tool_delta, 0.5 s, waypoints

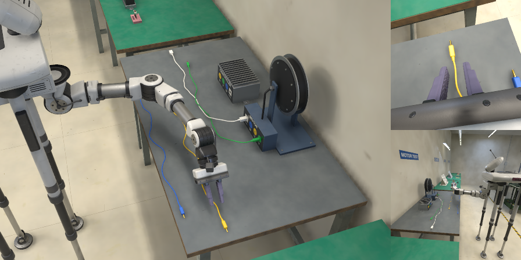R 62 1157 876, 20 77 -61, -95 0 -32, 27. Base. Camera 1222, -1 69 73, 100 1 0

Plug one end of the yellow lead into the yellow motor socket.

R518493557499500501500 B500500500
